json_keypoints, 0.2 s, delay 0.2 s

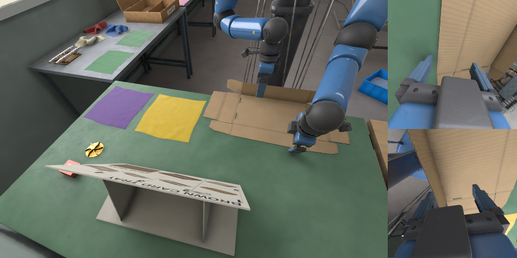R 246 -63 87, 2 0 -100, 100 -1 2, 94. L 441 81 39, -43 0 -90, -90 1 43, 94. Base. Camera 911 -94 578, -59 -27 -76, -32 94 -9
{"right": {"points": [244.0, -62.4, 207.1, 188.9, -62.0, 86.2, 302.9, -63.3, 88.0]}, "left": {"points": [492.9, 80.2, 147.2, 389.8, 80.9, 63.5, 492.6, 80.1, 14.3]}, "base": [0.0, 0.0, 0.000]}

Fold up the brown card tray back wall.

{"right": {"points": [276.5, -62.7, 169.6, 219.0, -62.6, 49.8, 333.0, -63.9, 49.4]}, "left": {"points": [493.1, 80.2, 147.0, 389.9, 80.9, 63.3, 492.7, 80.1, 14.1]}, "base": [-0.1, 0.1, 0.000]}
